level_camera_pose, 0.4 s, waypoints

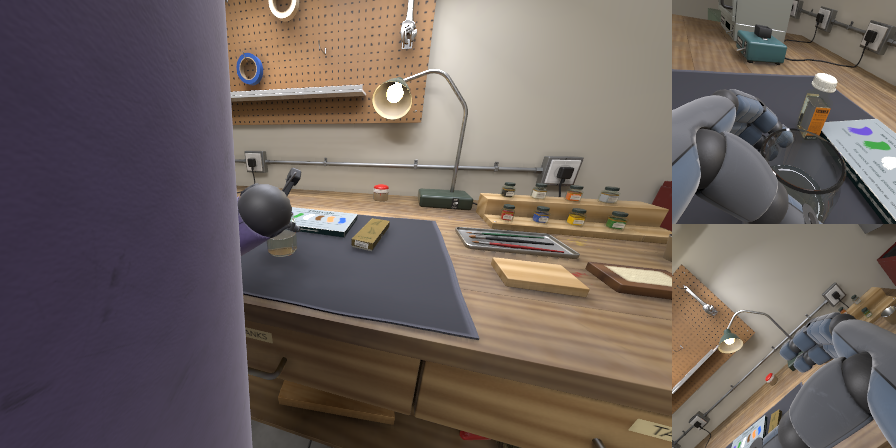R 316 -127 -46, -72 8 69, 70 3 72, 83, tips 17 -11 104, 26 92 107, 7 92 107. L -131 188 471, 30 60 74, 93 1 -38, 65, tips 17 3 107, 26 -77 107, 7 -77 107. Head 60 21. Camera 258, 0 37 93, 100 0 0
R579468239428508569570503572083t500500500i500500500m500500500 L467547368530560574593501462065t500500500i500500500m500500500 E500500

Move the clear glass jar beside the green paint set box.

L467547368530560574593501462047t501482501i500513498m500507499
